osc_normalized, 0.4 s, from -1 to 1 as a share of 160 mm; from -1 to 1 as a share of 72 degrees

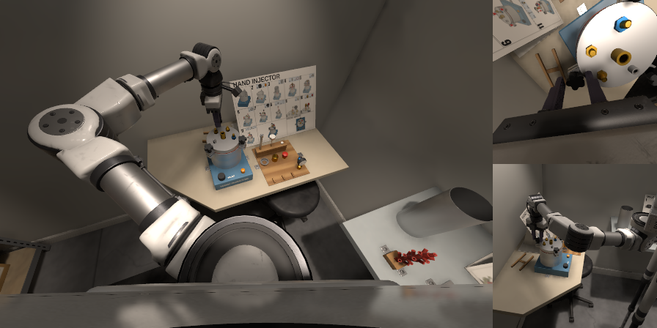R 761 102 189, 0 0 -100, -100 0 0, 37. Base. Head -1 55. Camera 242 -1 622, 57 -1 -82, -2 -100 0

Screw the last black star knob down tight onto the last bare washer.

[0.000, 0.000, 0.000, 0.000, 0.000, 0.000, 1.00, 0.000, 0.000, 0.000, 0.000, 0.000]
